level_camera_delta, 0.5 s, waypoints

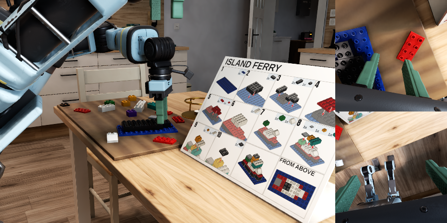R -5 -29 665, 0 100 0, 35 0 -94, 110. L -15 266 965, 4 100 -1, -21 0 -98, 39. Base. Camera 341, 0 25 97, 100 0 0

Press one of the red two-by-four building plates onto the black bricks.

R500500500 L509517461501525505500 B500500500
